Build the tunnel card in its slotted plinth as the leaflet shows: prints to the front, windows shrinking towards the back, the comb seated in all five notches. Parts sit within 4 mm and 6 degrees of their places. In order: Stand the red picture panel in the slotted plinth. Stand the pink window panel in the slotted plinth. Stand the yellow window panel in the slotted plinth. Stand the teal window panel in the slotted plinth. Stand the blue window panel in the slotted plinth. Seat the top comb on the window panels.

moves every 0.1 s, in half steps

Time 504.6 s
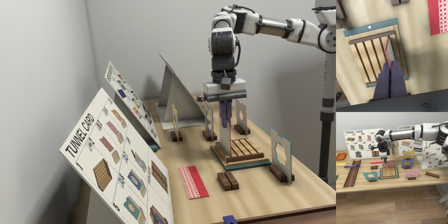C517 R530584476500600499401500486001e552514564

hold
R500502500500500500511
hold
hold
hold
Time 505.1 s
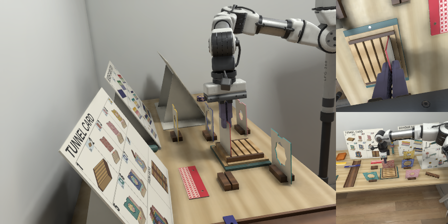C517 R530584476500600500401500486011e552514563

hold
R500478500
R500448500
R500450500
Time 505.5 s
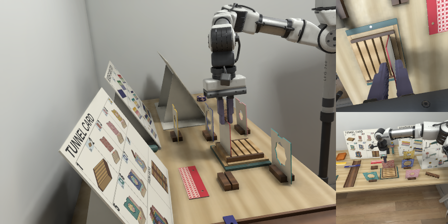C517 R530579476500600499401500486012e553511564

R500478500
hold
hold
R505490515500500500520
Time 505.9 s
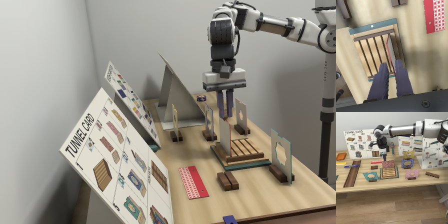C517 R530577476500600499401500486012e553510564

R514478531
R524478558
R534484577e513500581
R537490588e518508593
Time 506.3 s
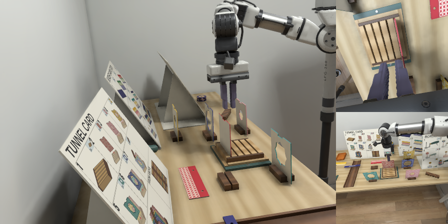C517 R535572487500600499401500486012e556508576

R539496592
R540500595
R541500593
R541504593
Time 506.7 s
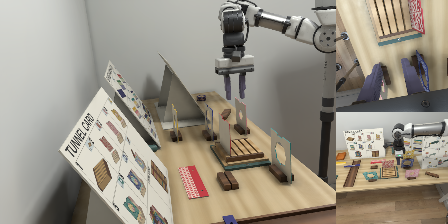C517 R543572507500600499401500486032e563507596

R539510592503500499500
R537522588
R534534577
R522550550
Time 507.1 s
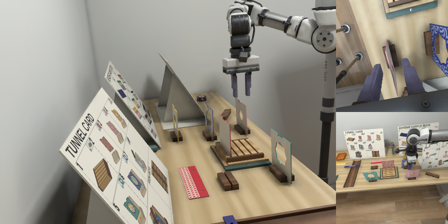C517 R551576526500600500401500486032e574508613

R508558518
R501550503
R500534500
R500516500
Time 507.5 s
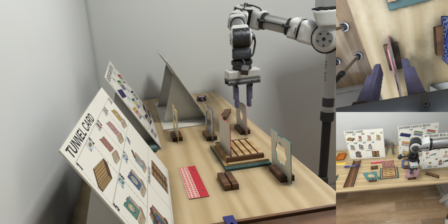C517 R552587528500600500401500486032e574513615

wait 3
R500498500500500500468
hold
R500500500
hold
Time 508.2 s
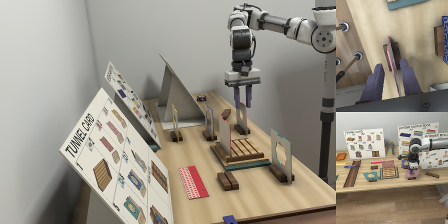C517 R552587528500600500401500486020e573513615

hold
hold
hold
hold
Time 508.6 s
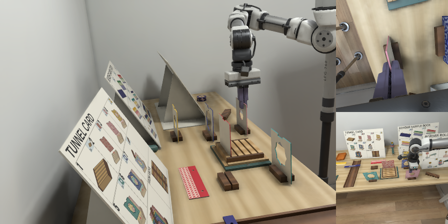C517 R552587528500600500401500486002e573513615

R500490500
R500470500
R495450488
R488436468502500501500
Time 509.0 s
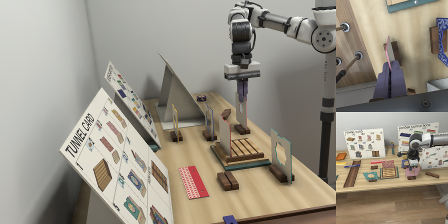C517 R552579526500600500401500486002e574510615

R481440445503500499500
R475456423503500499500
R470474409e443506411
R467486405503500502500e438528407
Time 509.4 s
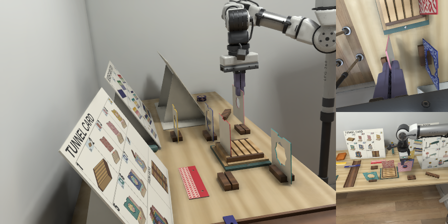C517 R546571509500600502401501486002e565507600

R467496405e448524403
R470500404502500501500
R470504404502500501500
R467508405
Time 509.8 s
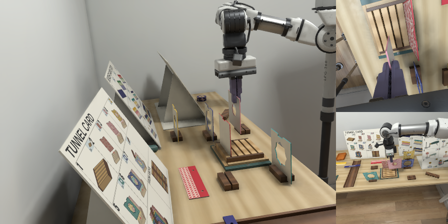C517 R539571489500600505401501486002e555510578

R471516414501500503500
R477526431
R484532456502500501500
R490530481
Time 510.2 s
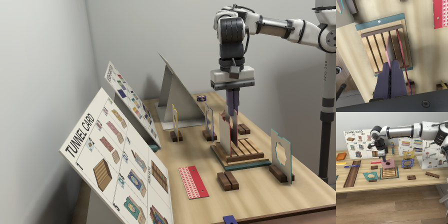C517 R535576476500600506401501486002e552513562

R499522495
R500510500
hold
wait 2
R500502500
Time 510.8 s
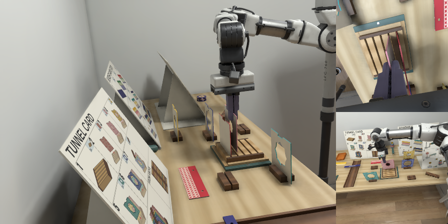C517 R535579476500600506401500486002e552515561

R500508500
R502512501
R502512501
R500510500
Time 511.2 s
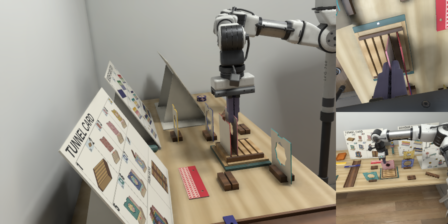C517 R535581476500600506401500486002e551516561

R499508497
R501508494
R501506494497500501500
R500506500496498500500
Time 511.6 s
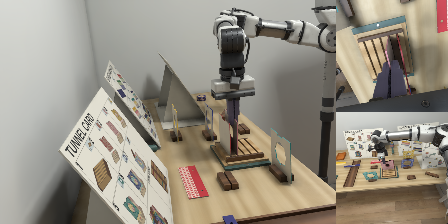C517 R535582475499600506401500486002e551517561

R500506504492500498500
R499508506492500498500
R499508506494500499500
R500508504496500500500
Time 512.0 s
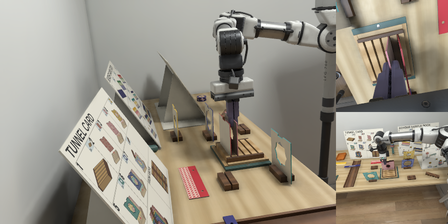C517 R535584476500600501401500486002e551518565

R500506504
R499506502
hold
hold
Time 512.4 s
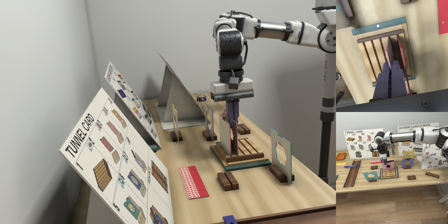C517 R535584476500600500401500486002e551519565

R500500500
hold
hold
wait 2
R500502500500500500511
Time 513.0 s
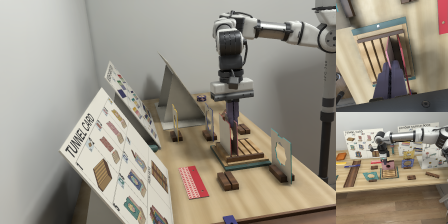C517 R535584476500600500401500486002e551519566

hold
hold
hold
R499486502
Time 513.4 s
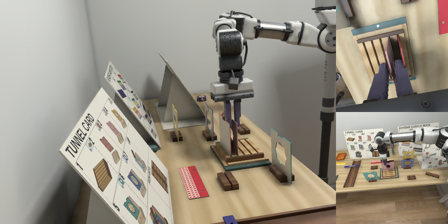C517 R535584476500600500401500486013e551519565

R499458502
R501450503
R502472501
R500494500
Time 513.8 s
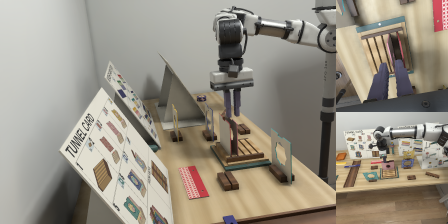C517 R535577477500600500401500486013e552515566

hold
hold
R488488514500500500519
R474478529
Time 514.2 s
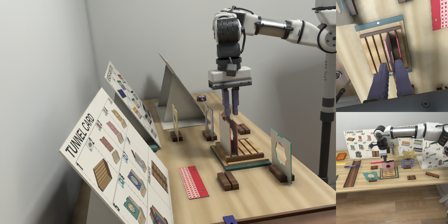C517 R533575479500600500401500486013e552515567

R454478552
R438484571
R429492579
R426496580
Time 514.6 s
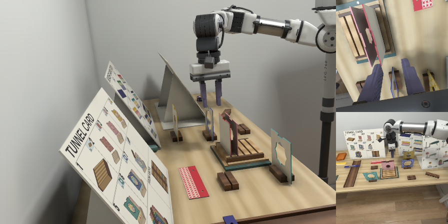C517 R520572494501600499401501486032e554514577

R428498581
R428500581
R428504581501500503500
R428508581
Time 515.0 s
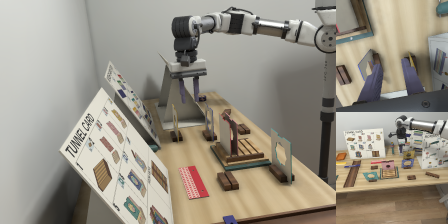C517 R505573511500600499401500486032e556516585

R429516579
R434528575
R456548548
R478560522
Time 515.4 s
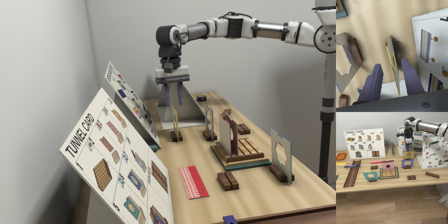C517 R493581524500600500401500486032e556520590

R493554505
R499538502
R500520500
hold
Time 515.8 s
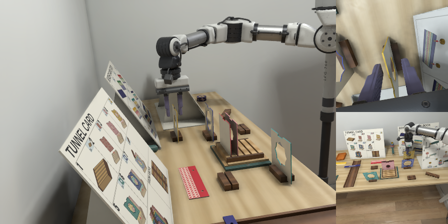C517 R493587525500600500401500486032e556525590

R501498498
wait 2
R500500500
R500500500500500500468
hold
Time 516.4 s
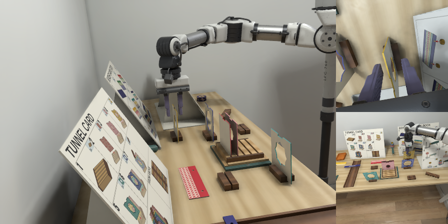C517 R493587525500600500401500486032e556525590

hold
hold
hold
hold
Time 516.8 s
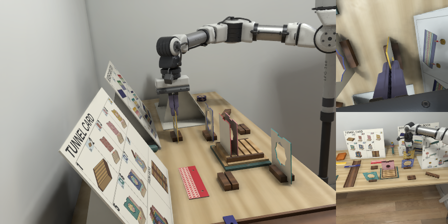C517 R493587525500600500401500486002e556525590

R498488499
R498466499
R506438494
R515416486502500501500
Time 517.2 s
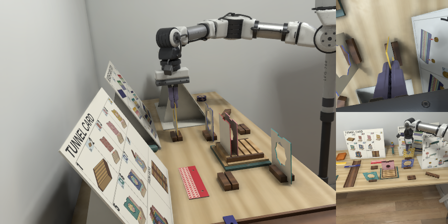C517 R494578524500600500401500486002e556521590

R530410471
R545420454503500499500
R559434442503500499500
R567446432503500499500
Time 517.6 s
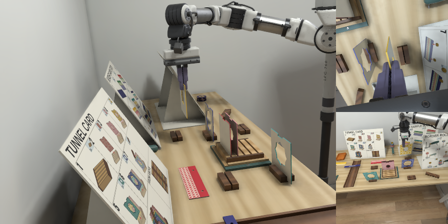C517 R504561513499600501401500486002e557511586

R570454430
R571458428
R571460428503500499500
R571462428
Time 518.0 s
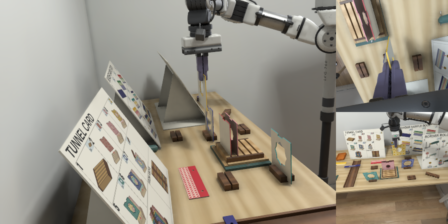C517 R519552498499600503401500486002e557504579

R571466428
R572472426
R568498431503500499500
R560538440
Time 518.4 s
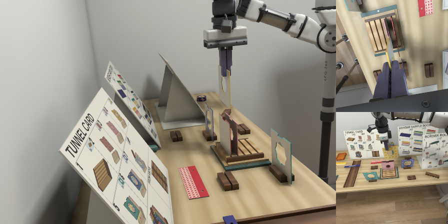C517 R534549482499600505401500486002e557500568

R545576454
R529596470500500500500
R516598484
R508588493500500500500
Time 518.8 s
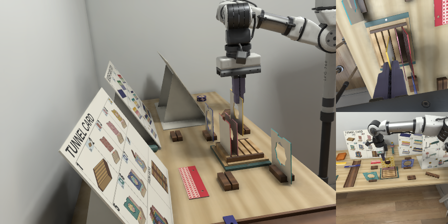C517 R540569476499600505401500486002e554507563

R504570498
R501550498
R500530500
hold
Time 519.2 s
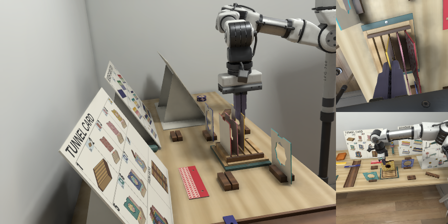C517 R540579476499600505401500486002e552512563

hold
hold
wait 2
R500504500
R500510500
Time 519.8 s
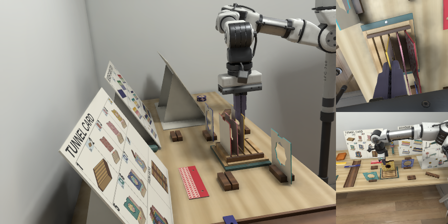C517 R540579476499600505401500486002e552513563

R500512500
R500512500
R502510497
R501506494
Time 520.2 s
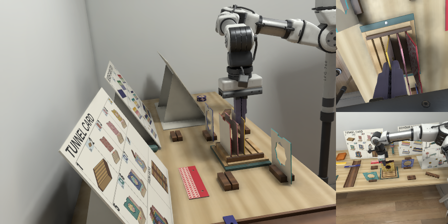C517 R540582476499600505401500486002e552514562

R500506496497500498500
R499508502494500499500
R499508506494500499500
R500506507494500499500
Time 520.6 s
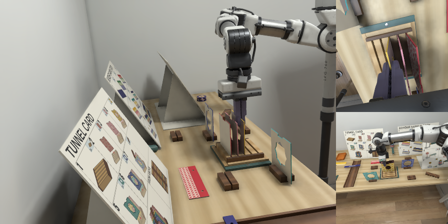C517 R540583476500600502401500486002e552515564

R499506506494500499500
R500506504
R501506503
hold
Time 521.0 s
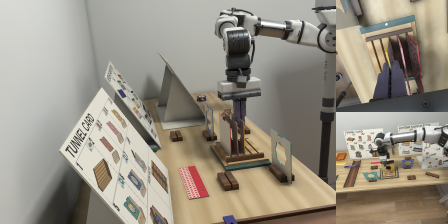C517 R540584477500600499401500486002e552516567

hold
R500500500
hold
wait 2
R500500500500500500511
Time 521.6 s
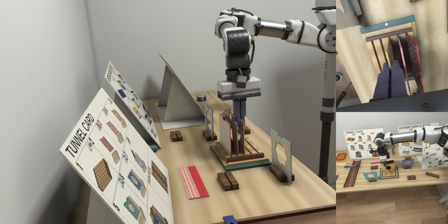C517 R540584477500600499401500486002e552516567

hold
hold
hold
R500492500
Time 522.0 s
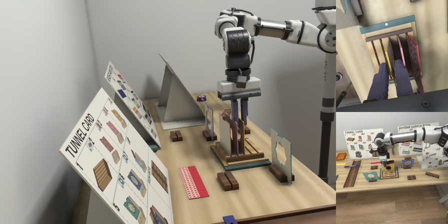C517 R540584477500600499401500486013e552516567

R500466500
R499450502
R499466502
hold
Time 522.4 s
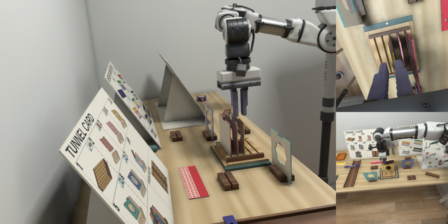C517 R540577477500600499401500486013e553513567

hold
R500500500
R505496496500500500519
R510484483
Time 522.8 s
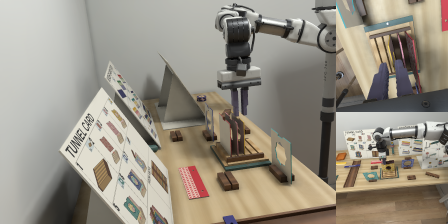C517 R540576476501600499401500486013e553513567

R521476464
R539480437
R552488417
R558496407
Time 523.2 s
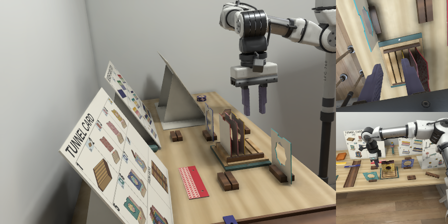C517 R549572462501600499401500486032e553511555

R557504406
R555516409502500501500
R548532421
R531552451
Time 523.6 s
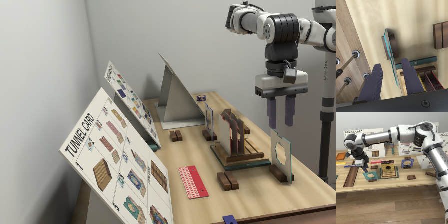C517 R560577444500600501401500486032e555512535

R514564480
R503554495
R501534498
R500514500
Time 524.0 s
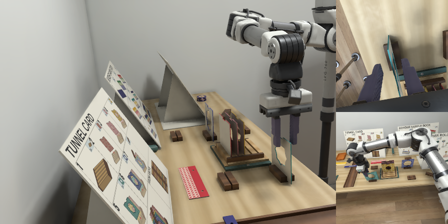C517 R561587442500600500401500486032e555518532

hold
hold
hold
R500500500500500500468
hold
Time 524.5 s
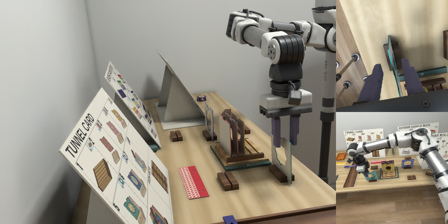C517 R561587442500600500401500486032e555518532

hold
hold
hold
hold
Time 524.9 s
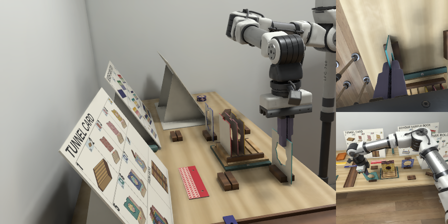C517 R561587442500600500401500486002e555518532

R500494500
R500474500
R496450507
R486430529502500501500
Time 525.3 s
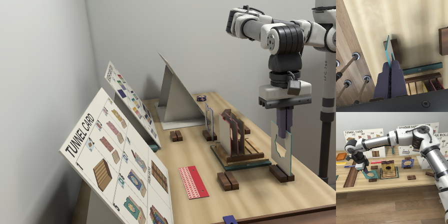C517 R560580444500600500401500486002e555515533

R476428553504500500500
R464450578
R457476595504500500500
R452494599504500500500
